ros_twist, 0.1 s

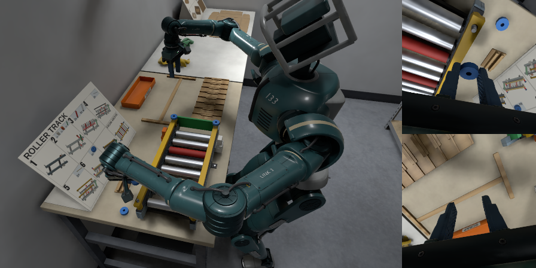R 452 -344 230, 0 0 -100, 47 88 0, 42. L 549 197 159, -1 -34 -94, 100 0 -1, 28. Base. Camera 338 681 843, 0 -71 -70, -100 0 0

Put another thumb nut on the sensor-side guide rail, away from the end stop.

right_twist: {linear: {x: 0.000, y: 0.000, z: 0.000}, angular: {x: 0.00, y: 0.00, z: 0.00}}
right_gripper: {position: 0.042}
left_twist: {linear: {x: -0.019, y: 0.177, z: 0.016}, angular: {x: -0.01, y: -0.03, z: 0.06}}
left_gripper: {position: 0.018}
cmd_vel: {linear: {x: 0.000, y: 0.000}, angular: {z: 0.00}}
